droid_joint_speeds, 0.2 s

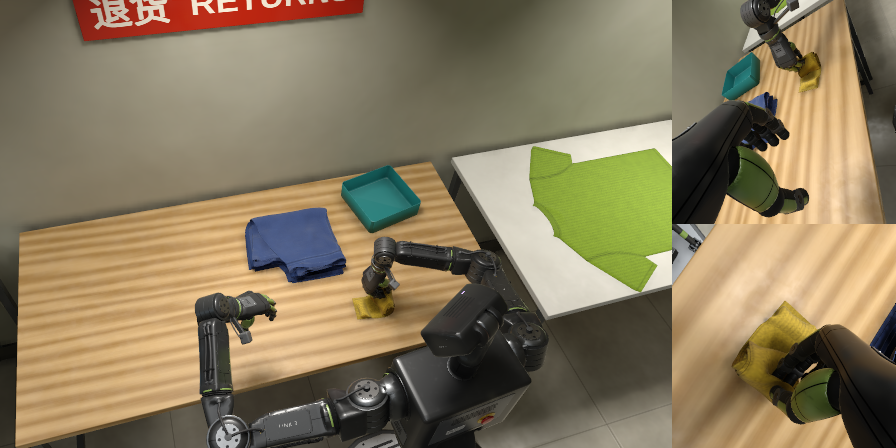R joints 72 18 -78 85 71 -93 -18, 468 -71 73, -5 -59 -80, 12 80 -59, 4, tips 16 39 123, 21 58 125, 4 59 125, -12 55 122, -28 57 109. L joints 70 87 -54 100 126 -82 -54, 385 375 262, 3 -8 -100, -34 93 -9, 59, tips 15 -10 125, 21 -84 125, 4 -84 125, -13 -85 121, -28 -87 110. Torso joints 407. Base. Camera -410 591 1673, 57 -30 -77, -38 -92 8

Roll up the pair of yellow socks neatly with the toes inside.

[0.07, -0.24, -0.12, -0.20, -0.03, -0.15, -0.09, 1.00, 0.000, 0.000, 0.000, 0.000, 0.000, 0.000, 0.000, 0.000, 0.000, 0.000, 0.000, 0.000, 0.000, -0.005, 0.000, 0.00, 0.00, 0.00, 0.00, 0.00, 0.00, 0.00, 0.38, 0.000, 0.000, 0.000, 0.000, 0.000, 0.000, 0.000, 0.000, 0.000, 0.000, 0.000, 0.000, 0.000, 0.000, 0.000, 0.000, 0.000, 0.000, 0.00]
